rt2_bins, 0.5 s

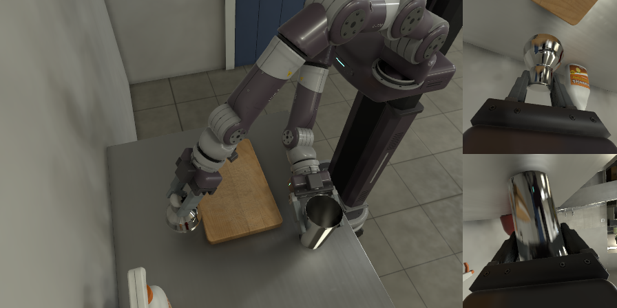R 362 459 90, 8 95 -31, -100 9 0, 80. L 668 349 155, 56 15 -82, -26 97 -1, 44. Camera 665 755 823, -17 -59 -79, -96 27 0

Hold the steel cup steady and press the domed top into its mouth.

0 128 128 128 128 128 128 63 49 155 164 128 127 150 162
